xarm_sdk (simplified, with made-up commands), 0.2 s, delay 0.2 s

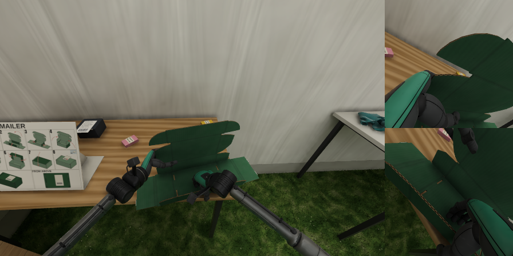R 421 -52 799, -3 -2 -100, 90 44 -3, 56, tips 15 11 124, 21 83 125, 4 82 125, -13 82 122, -28 84 109. L 505 66 925, 33 -88 -35, -94 -35 -3, 39, tips 15 -20 124, 21 -74 125, 4 -74 125, -12 -75 122, -27 -76 109. Base. Head -2 36. Camera 107 -3 1397, 78 -3 -62, -3 -100 0
right.set_servo_cartesian([421.0, -52.2, 798.5, -178.0, 0.5, 115.9])
right.set_gripper_position(499)
right.move_thumb(14.8, 11.5, 124.2)
right.move_index(21.3, 83.1, 125.3)
right.move_middle(4.1, 82.4, 125.2)
right.move_ring(-13.1, 81.8, 121.5)
right.move_little(-27.7, 84.0, 109.4)
left.set_servo_cartesian([504.6, 65.6, 925.1, -175.8, -69.7, -73.7])
left.set_gripper_position(346)
left.move_thumb(15.1, -20.0, 124.5)
left.move_index(20.8, -73.9, 125.4)
left.move_middle(3.9, -74.3, 125.2)
left.move_ring(-12.2, -74.6, 121.7)
left.move_little(-26.8, -76.1, 109.0)
base.move(0.0, 0.0, 0.0)
head.move(-1.9, 36.0)

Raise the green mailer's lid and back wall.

right.set_servo_cartesian([416.3, -53.5, 786.1, -175.8, 0.6, 116.0])
right.set_gripper_position(503)
right.move_thumb(14.9, 12.3, 124.2)
right.move_index(22.0, 85.3, 125.6)
right.move_middle(4.1, 80.6, 126.0)
right.move_ring(-13.0, 81.9, 121.5)
right.move_little(-27.6, 84.2, 109.3)
left.set_servo_cartesian([456.2, 54.1, 889.5, -157.0, -59.6, -95.9])
left.set_gripper_position(348)
left.move_thumb(15.3, -20.2, 124.6)
left.move_index(20.7, -74.0, 125.4)
left.move_middle(3.9, -74.3, 125.1)
left.move_ring(-12.2, -72.6, 121.3)
left.move_little(-27.2, -74.6, 108.9)
base.move(0.0, 0.1, 0.0)
